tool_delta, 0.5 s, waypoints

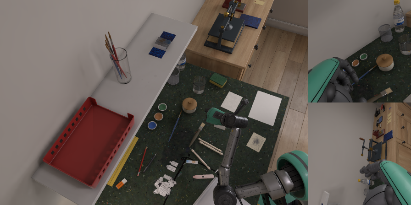R 779 828 723, -99 -7 15, 12 37 92, 96, tips 15 -12 123, 21 106 124, 4 106 125, -13 107 122, -28 104 102. L 227 1205 644, 9 97 22, 81 6 -58, 19, tips 17 -23 106, 17 -70 108, 7 -44 75, -10 -40 67, -21 -39 60. Camera 1464, -5 85 53, 100 6 0

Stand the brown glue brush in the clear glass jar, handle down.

R500500500 L469439691494430494501t500500500i500500500m500500500l500500500
